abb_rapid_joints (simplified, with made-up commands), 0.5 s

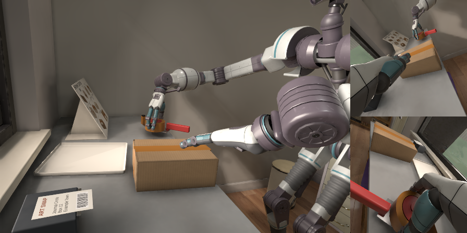R joints 61 66 -44 93 94 -56 -40, 694 -423 848, -1 0 -100, 62 79 0, 103, tips 20 -3 153, 30 123 156, 6 118 155. L joints 82 63 -65 96 110 -53 -52, 712 276 922, 6 -16 -98, -33 93 -17, 35, tips 72 -128 92, 38 -177 120, 6 -190 126. Torso joints 467. Base. Camera 972 653 1177, -32 -91 -25, -95 32 7
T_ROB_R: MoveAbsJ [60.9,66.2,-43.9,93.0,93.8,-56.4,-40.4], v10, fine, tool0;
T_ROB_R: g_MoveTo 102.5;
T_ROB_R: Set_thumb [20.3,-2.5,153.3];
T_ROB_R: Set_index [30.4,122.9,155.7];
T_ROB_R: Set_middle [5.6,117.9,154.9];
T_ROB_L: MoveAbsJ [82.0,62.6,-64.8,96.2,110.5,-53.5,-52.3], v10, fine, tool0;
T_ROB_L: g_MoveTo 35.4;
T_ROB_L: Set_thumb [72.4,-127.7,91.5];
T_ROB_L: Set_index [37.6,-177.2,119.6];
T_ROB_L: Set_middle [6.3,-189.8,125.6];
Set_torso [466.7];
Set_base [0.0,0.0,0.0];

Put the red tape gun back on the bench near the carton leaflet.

T_ROB_R: MoveAbsJ [59.8,68.2,-44.3,95.4,79.9,-48.8,-14.2], v80, fine, tool0;
T_ROB_R: g_MoveTo 87.5;
T_ROB_R: Set_thumb [22.3,29.5,154.2];
T_ROB_R: Set_index [29.3,105.9,158.8];
T_ROB_R: Set_middle [5.6,107.2,154.5];
T_ROB_L: g_MoveTo 35.0;
T_ROB_L: Set_thumb [71.7,-128.2,91.6];
T_ROB_L: Set_index [37.7,-177.2,119.6];
T_ROB_L: Set_middle [6.4,-189.2,125.7];
Set_base [-0.1,0.0,0.0];
